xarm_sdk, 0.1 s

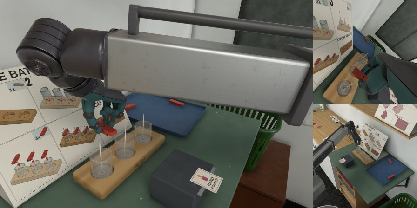R 736 -53 157, 0 -1 -100, -38 -93 1, 15, tips 15 31 122, 23 62 123, 6 61 123, -8 28 65, -17 31 57. Camera 544 349 426, 15 -89 -43, -98 -19 5
arm.set_servo_cartesian([736.0, -52.7, 156.8, 179.5, 0.0, -22.2])
arm.set_gripper_position(137)
arm.move_thumb(14.9, 31.5, 121.7)
arm.move_index(23.3, 61.7, 122.6)
arm.move_middle(6.4, 61.2, 122.8)
arm.move_ring(-8.0, 28.3, 64.5)
arm.move_little(-17.1, 31.3, 56.6)

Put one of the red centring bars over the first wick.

arm.set_servo_cartesian([740.2, -44.1, 156.7, 180.2, 0.3, -21.9])
arm.set_gripper_position(2)
arm.move_thumb(16.5, 45.4, 116.8)
arm.move_index(22.3, 54.5, 120.7)
arm.move_middle(5.4, 54.0, 119.9)
arm.move_ring(-8.1, 28.3, 63.1)
arm.move_little(-16.6, 31.4, 57.3)
